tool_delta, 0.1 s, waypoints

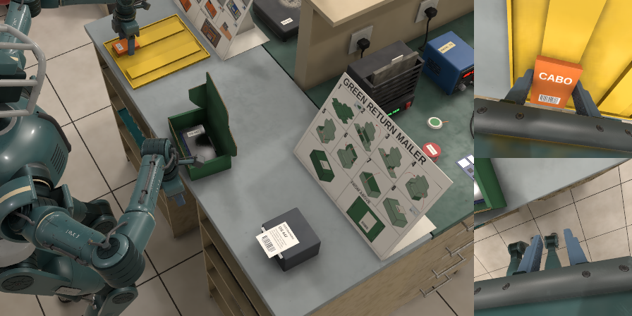R -172 1286 796, 13 99 5, 38 -1 -92, 35. L -399 1401 1473, -13 99 -8, 52 0 -86, 60. Base. Camera 2278, -1 82 58, 100 1 0

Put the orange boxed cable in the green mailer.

R501499500500500500500 L500500501500499499496 B500500500
